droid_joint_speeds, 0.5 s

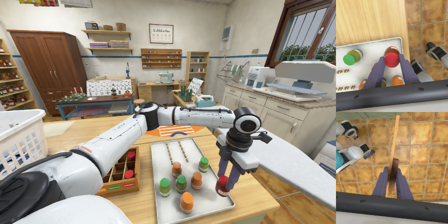R joints 148 64 -119 117 122 -101 3, 339 -300 296, 0 -1 -100, 73 -69 0, 19. L joints 89 28 -84 92 89 -96 30, 486 115 128, 0 0 -100, -55 -84 0, 38. Torso joints 387. Base. Head 46 25. Camera 135 66 540, 63 65 -42, 72 -70 0

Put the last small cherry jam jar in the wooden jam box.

[0.00, 0.00, 0.00, 0.00, 0.00, 0.00, 0.00, 1.00, 0.09, 0.54, 0.18, 0.49, 0.18, -0.21, -0.03, 0.78, 0.000, 0.000, 0.000, 0.000, 0.00, 0.00]
